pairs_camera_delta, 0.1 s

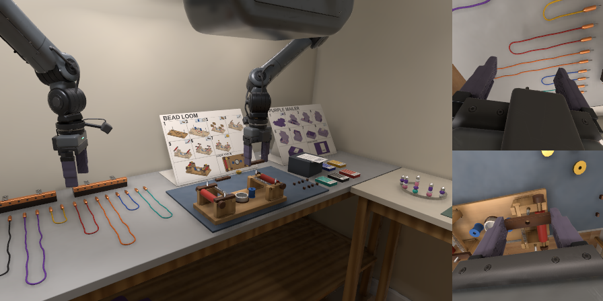R 110 34 1039, -2 96 28, 82 -14 56, 69. L -416 70 800, -2 96 28, -19 -28 94, 94. Base. Camera 457, 2 -96 -28

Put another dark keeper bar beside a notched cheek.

R: position x=+1 y=+13 z=+2 rotation rx=+0.0 ry=-0.1 rz=-0.1 grip=-6 | L: position x=+0 y=+0 z=+0 | base forward=+0 left=+0 turn_left=+0.0
